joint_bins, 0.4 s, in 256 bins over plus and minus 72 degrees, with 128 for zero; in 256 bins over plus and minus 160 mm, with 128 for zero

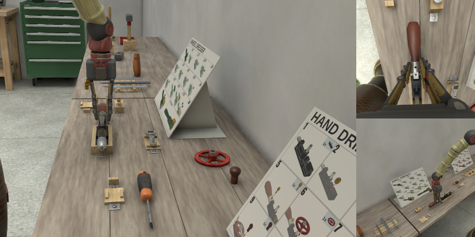R joints -25 21 34 91 -1 34 136, 538 236 833, 0 -1 -100, 94 -35 0, 24. Torso joints 196. Base. Camera 133 -909 1255, 49 80 -34, 86 -51 4

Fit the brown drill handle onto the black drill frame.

128 128 128 128 128 128 128 0 128 128 128 128
